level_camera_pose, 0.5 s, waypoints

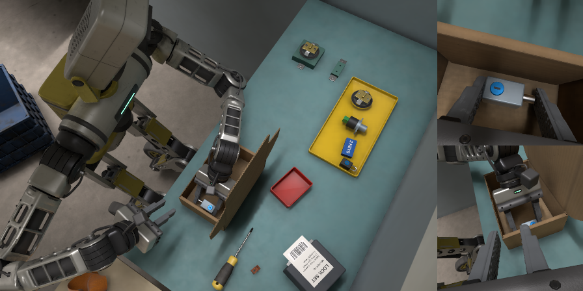R -164 901 226, 55 59 59, 74 0 -68, 26. L -72 1077 281, -31 82 -48, -84 0 55, 59. Base. Camera 1099, -3 91 41, 100 3 0
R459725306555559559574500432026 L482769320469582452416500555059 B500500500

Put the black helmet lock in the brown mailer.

L482767320469582452416500555069
